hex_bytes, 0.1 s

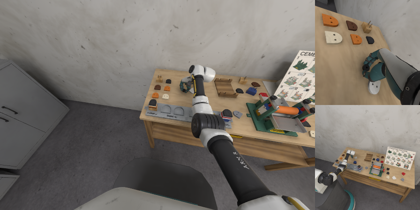R 190 561 556, 0 100 0, -56 0 83, 18, tips 15 31 124, 24 64 125, 7 64 125, -10 40 61, -21 40 55. Base. Camera 578, -1 80 60, 100 2 0

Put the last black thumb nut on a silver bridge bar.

7FF8007BF800800800F70800800800800800800800800800800800800800800800800800800
